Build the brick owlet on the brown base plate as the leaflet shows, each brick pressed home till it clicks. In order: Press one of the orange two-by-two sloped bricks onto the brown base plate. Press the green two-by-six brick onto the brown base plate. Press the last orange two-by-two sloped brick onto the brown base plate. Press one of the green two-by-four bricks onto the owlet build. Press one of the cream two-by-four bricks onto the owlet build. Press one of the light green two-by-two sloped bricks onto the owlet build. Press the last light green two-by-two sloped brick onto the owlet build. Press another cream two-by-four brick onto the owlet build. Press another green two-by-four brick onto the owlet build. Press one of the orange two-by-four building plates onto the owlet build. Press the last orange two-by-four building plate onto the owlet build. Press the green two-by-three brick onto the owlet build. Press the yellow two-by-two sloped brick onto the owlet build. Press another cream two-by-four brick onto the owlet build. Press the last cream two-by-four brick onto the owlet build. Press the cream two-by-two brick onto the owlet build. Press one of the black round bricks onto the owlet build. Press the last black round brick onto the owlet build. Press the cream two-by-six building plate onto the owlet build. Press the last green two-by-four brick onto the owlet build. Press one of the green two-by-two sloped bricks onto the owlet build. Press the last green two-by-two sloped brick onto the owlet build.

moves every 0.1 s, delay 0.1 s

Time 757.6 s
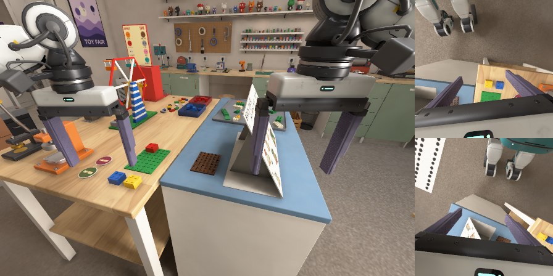C530 R540555314500600500400500500128e601521286 L438563330500600500400500500128e390528282 E500530

hold
E492501
E471503
E441505
E409508
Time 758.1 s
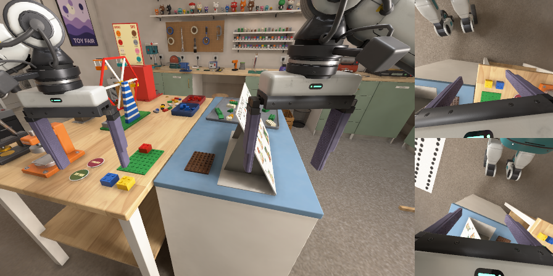C530 R534555317500600500400500493128e597521293 L431563326500600500400500493128e387528275 E496530

E381510
E361512
E350513
E351513
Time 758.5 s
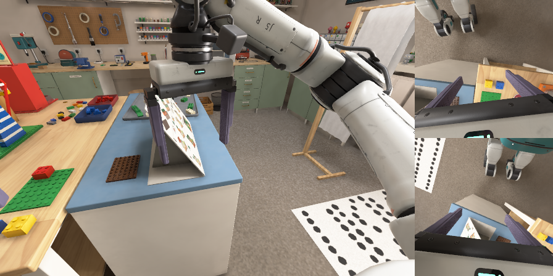C533 R486554323500600500417500444128e552520333 L392562280500600500417500444128e379527213 E466532

E362512
E383510
E413507
E447504
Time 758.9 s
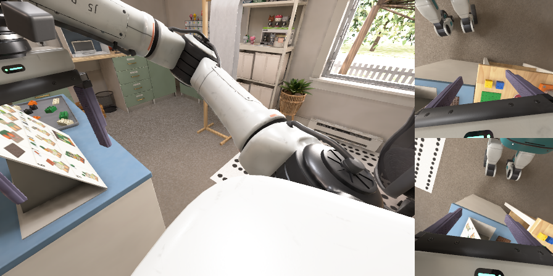C536 R437553300500600500462500408128e486519345 L383561212500600500462500408128e408526150 E432535

hold
hold
hold
hold
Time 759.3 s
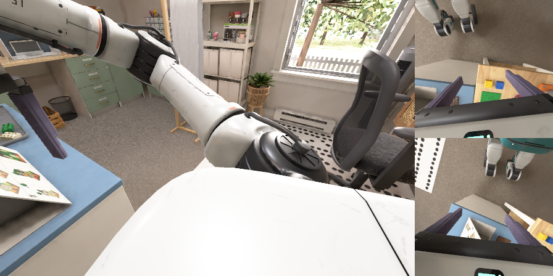C536 R428553291500600500474500403128e471519343 L386561197500600500474500403128e420526138 E425536

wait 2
E501500
E512501
E533504
E562506
E592509
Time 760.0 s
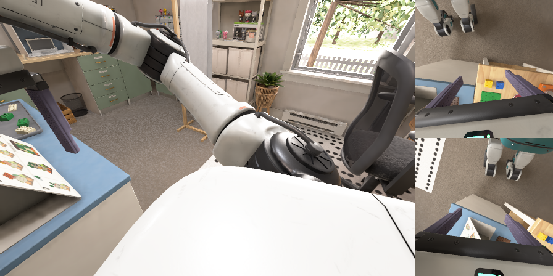C537 R433552296500600500467500406128e480518345 L384561206500600500467500406128e413526145 E429536

E618511
E639513
E654515
E661515
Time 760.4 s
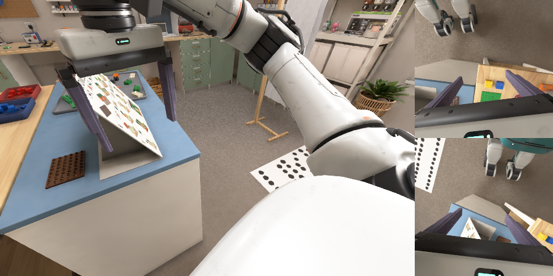C539 R475551321500600500424500435128e540517339 L387560267500600500424500435128e382525200 E459539

E660515
E650514
E634513
E611511
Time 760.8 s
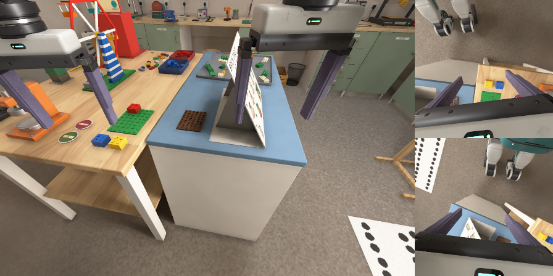C543 R538550317500600500400500498128e600516290 L436559331500600500400500498128e389524282 E499543

E583508
E550505
hold
hold
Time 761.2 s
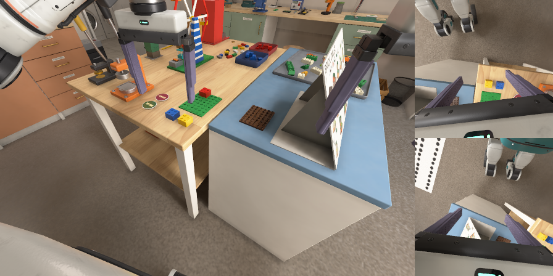C545 R565549298500600500405500532128e614516252 L474558347500600500405500532128e414523317 E519545

hold
hold
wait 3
R500498500 L500498500
R500492500e500492500 L500492500e500492500
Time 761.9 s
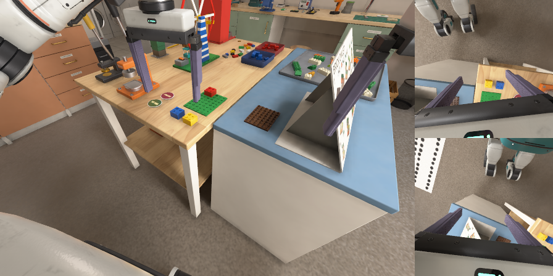C545 R566549297500600500406500534128e614515250 L476558347500600500406500534128e415523319 E520545

R500486500e500485500 L500486500e500485500
R500481500e500481500 L500481500e500481500
R500477500e499479500 L500477500e501479500
R500476500e499479501 L500476500e501479500
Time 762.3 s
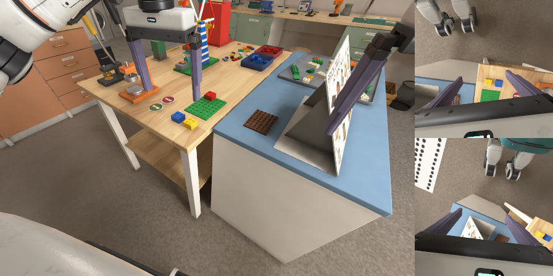C545 R567549297500600500406500534128e614516250 L476557347500600500406500534128e415524319 E520545

R500478500e500479500 L500477500e501479500
R500480500e500479500 L500479500e500479500
R500480500e500480500 L500480500e500479500
R500480500e500480500 L500480500e500480500
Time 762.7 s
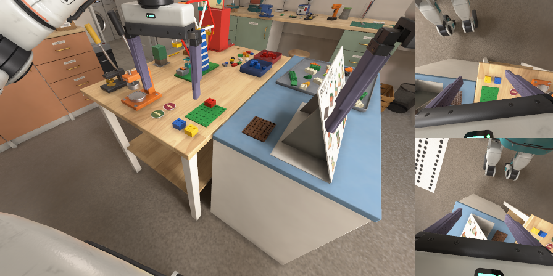C545 R566548297500600500406500534128e614516250 L476556347500600500406500534128e416523319 E520545

R500479500e500480500 L500480500e500480500
R500481500e500480500 L500481500e500481500
R500482500e500481500 L500482500e500481500
R500481500e500481500 L500481500e500481500
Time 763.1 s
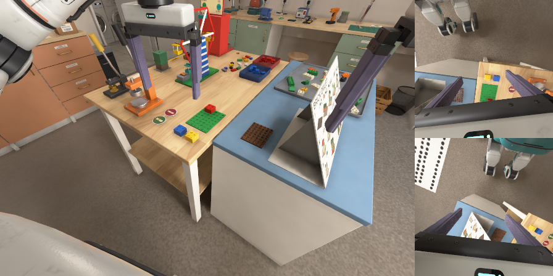C545 R566548297500600500406500534128e614516250 L476556347500600500406500534128e416523319 E520545

R500481500e500481500 L500481500e500481500
R500481500e500481500 L500481500e500481500
R500482500e500481500 L500482500e500481500
R500481500e500481500 L500481500e500481500
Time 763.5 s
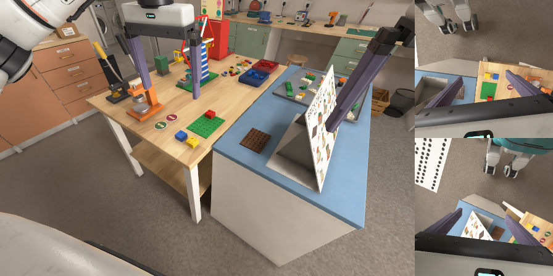C545 R566548297500600500406500534128e614516250 L476556347500600500406500534128e416523319 E520545

R500482500e501482500 L500482500e500482500
R500486500e502483500 L500486500e498483500
R500493500e502489499 L500493500e498489500
hold
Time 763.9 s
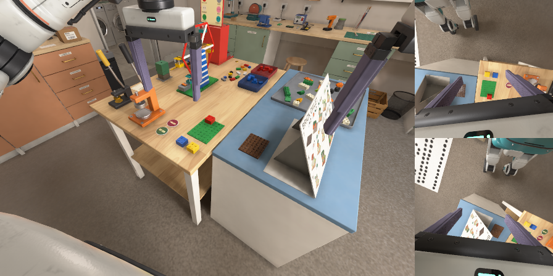C545 R566549297500600500406500534128e614515250 L476557347500600500406500534128e415523319 E520545

hold
hold
hold
hold
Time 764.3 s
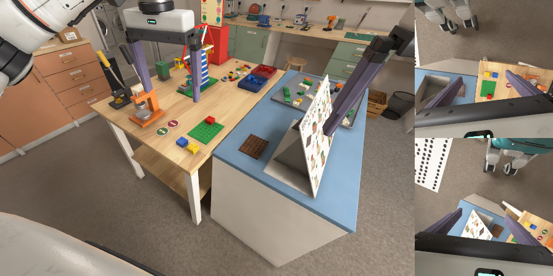C545 R566550297500600500406500534128e614516250 L476558347500600500406500534128e415523319 E520545

B500500499
B501500495
B502500489
B503500483
B504500478
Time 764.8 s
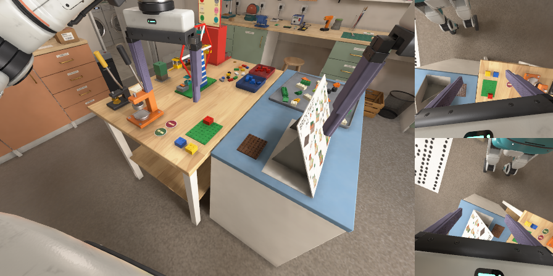C545 R566550297500600500406500534128e615515249 L476558347500600500406500534128e416523319 E520545

L501500500 B504500472
B505500466
R501500499 B506500460
B508499455
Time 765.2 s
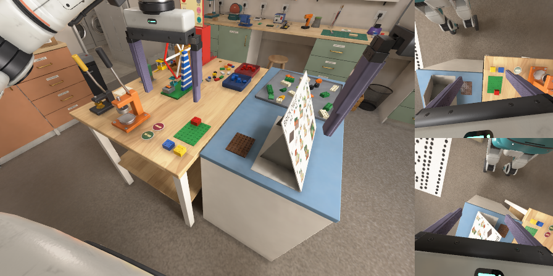C545 R566550297500600500406500534128e614515250 L477558347500600500406500534128e415523319 E520545

L501500500 B508499451
B509500446
B509500441
B510499437
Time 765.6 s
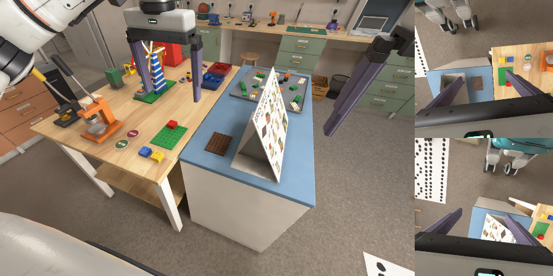C545 R567550297500600500406500534128e614516250 L477558347500600500406500534128e415523319 E520545

B511499434
L501499500 B512499430
B512499427
B512499424
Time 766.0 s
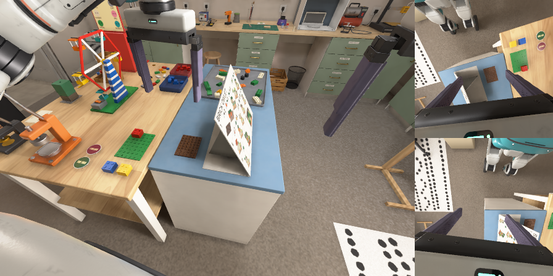C545 R567550297500600500406500534128e614516249 L477558347500600500406500534128e415523319 E520545

R501499499 L501500500 B512500422
B513499420
R500500500 B513499418
B513499417
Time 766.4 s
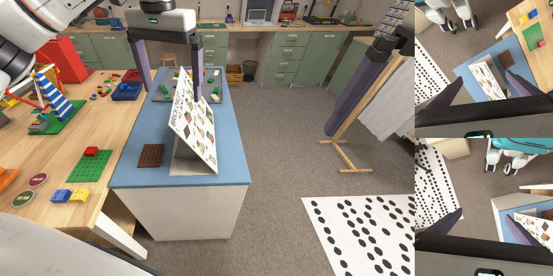C545 R567549297500600500406500534128e615515249 L477558347500600500406500534128e416523319 E520545

B513499416
B514499416
B514499416
B514499417
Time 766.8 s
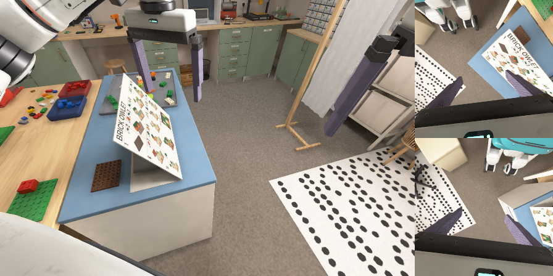C545 R567550297500600500406500534128e616516246 L477558347500600500406500534128e419523322 E520545

B513499418
B513499419
B513499421
B512499423
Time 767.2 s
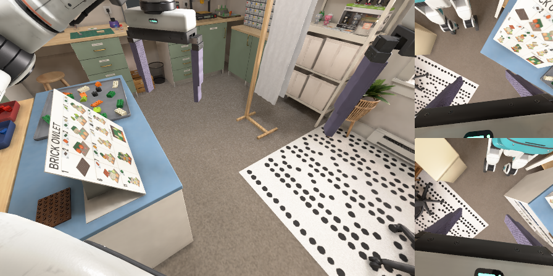C545 R567550297500600500406500534128e615516249 L477558347500600500406500534128e416523319 E520545

B512499426
B511499429
B511499432
B510500436
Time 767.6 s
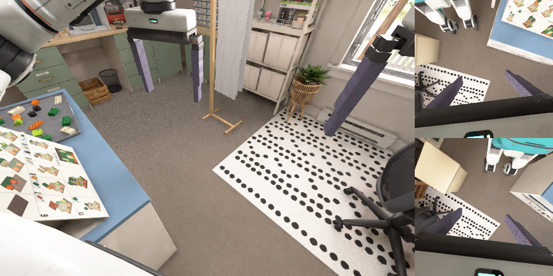C545 R567550297500600500406500534128e616516247 L477558347500600500406500534128e419523321 E520545

B510500440
L499500500 B509500444
B508499448
B507499453
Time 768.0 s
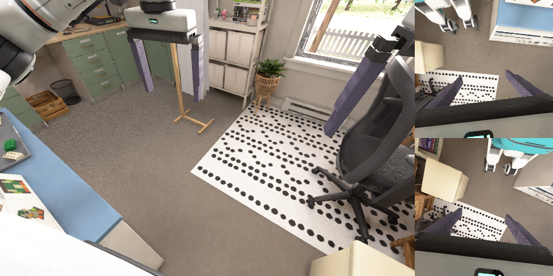C545 R567550297500600500406500534128e615516249 L477558347500600500406500534128e416523319 E520545

B507500459
R499500500 L499500500 B506500465
B505500470
B504500475
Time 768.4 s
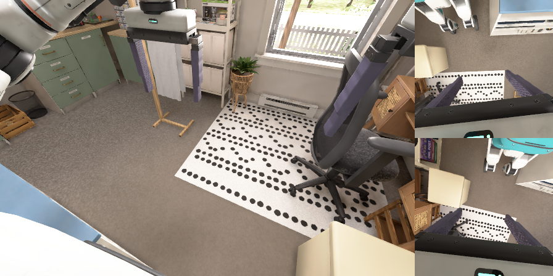C545 R567550297500600500406500534128e615516249 L477558347500600500406500534128e415523319 E520545

R500500500 B503500481
L499500500 B502500487
R499499501 B501500493
L499500499
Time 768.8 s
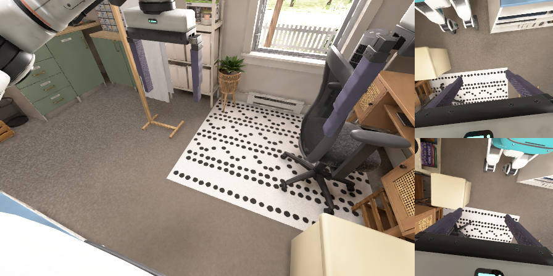C545 R567550297500600500406500534128e614516250 L477558347500600500406500534128e415523319 E520545

hold
hold
hold
hold
B502500502
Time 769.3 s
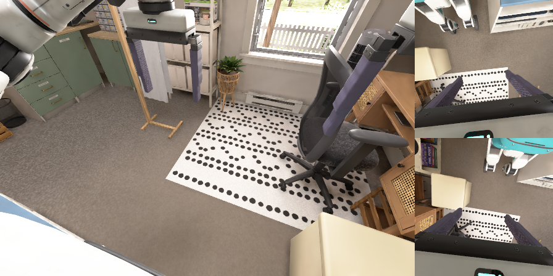C545 R566549297500600500406500534128e614515250 L477558347500600500406500534128e415523319 E520545

B505500505
B510500509
B515500514
B519500518
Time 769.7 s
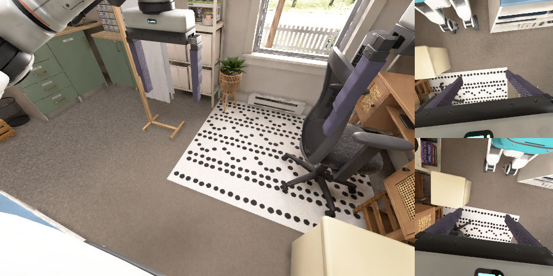C545 R566549297500600500406500534128e614515249 L477558347500600500406500534128e415523319 E520545

B522501522
L499500500 B526501526
R499500501 B531501529
B535501533
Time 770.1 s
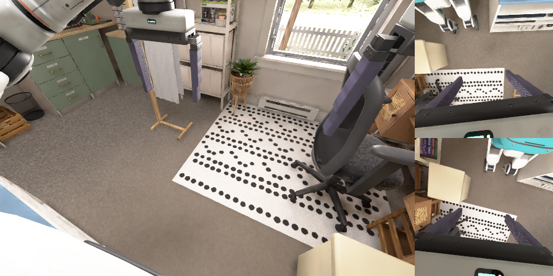C545 R566549297500600500406500534128e614515247 L476558347500600500406500534128e416523318 E520545

B538501537
B541501540
B545502543
B548502547
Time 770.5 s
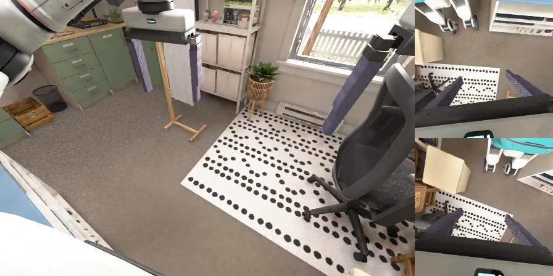C545 R566549298500600500406500534128e614515246 L476558347500600500406500534128e416523318 E520545

B551502550
B555503553
B558503555
L499501501 B560503558
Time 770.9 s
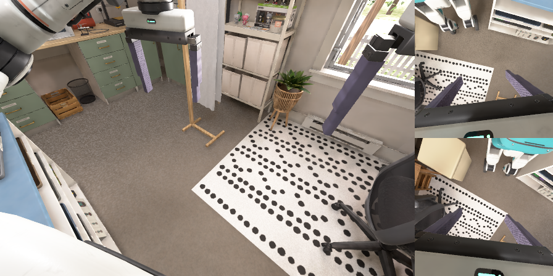C545 R566549298500600500406500534128e614515245 L476558347500600500406500534128e416523317 E520545

B562504560
R499500500 B564504563
B566504565
B568504566
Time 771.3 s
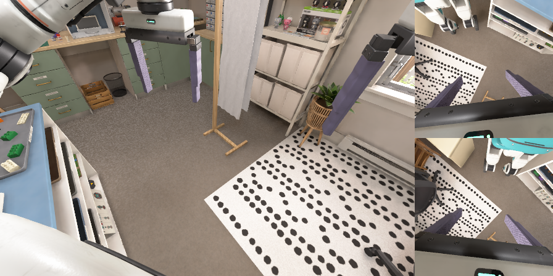C545 R566549298500600500406500534128e613515244 L476558347500600500406500534128e416523317 E520545

B570504567
B572504569
B572505570
B573505571
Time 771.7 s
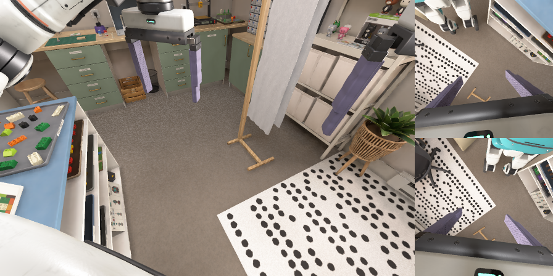C545 R566549298500600500406500534128e613515243 L476558347500600500406500534128e416523317 E520545

B574505571
L499500500 B574505572
B574505572
B574505572
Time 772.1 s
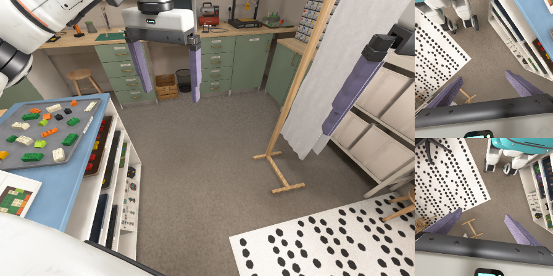C545 R566549297500600500406500534128e614515250 L476558347500600500406500534128e414523318 E520545

B574505571
B573505571
B572504570
B571504569
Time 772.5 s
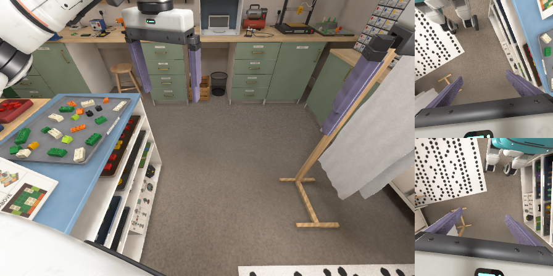C545 R566549297500600500406500534128e613515243 L476558347500600500406500534128e416523317 E520545

B569504567
B568504566
B567504564
B565504563
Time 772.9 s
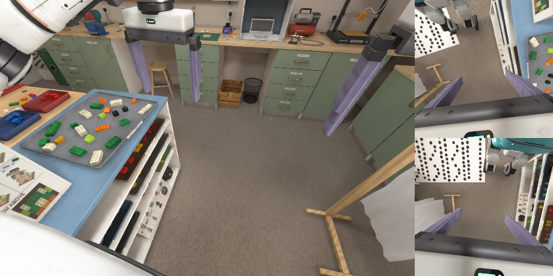C545 R566549297500600500406500534128e613515244 L476558347500600500406500534128e416523317 E520545

B562504560
B559503558
B557503555
B554503553
